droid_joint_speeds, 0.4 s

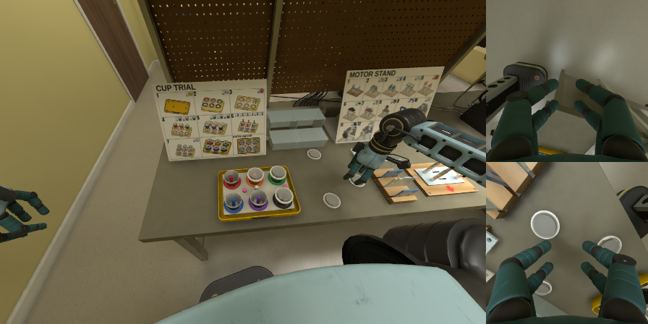R joints 102 108 -111 113 -96 82 59, 316 -501 76, 0 1 -100, -59 81 1, 44, tips 19 -30 131, 19 30 131, -19 30 131, -19 -30 131. L joints 75 86 -71 109 -90 94 32, 409 419 161, 0 0 -100, 98 17 0, 24, tips 19 20 131, 19 -20 131, -19 -20 131, -19 20 131. Torso joints 675. Base. Head -18 52. Camera 123 -24 568, 58 -19 -79, -31 -95 0

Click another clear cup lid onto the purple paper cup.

[-0.06, -0.04, 0.03, -0.34, 0.08, -0.07, -0.41, 0.60, 0.000, 0.000, 0.000, 0.000, 0.000, 0.000, 0.000, 0.000, 0.000, 0.000, 0.000, 0.000, 0.00, 0.00, 0.00, 0.00, 0.00, 0.00, 0.00, 0.79, 0.000, 0.000, 0.000, 0.000, 0.000, 0.000, 0.000, 0.000, 0.000, 0.000, 0.000, 0.000, 0.000, 0.000, 0.000, 0.000, 0.00, 0.00]
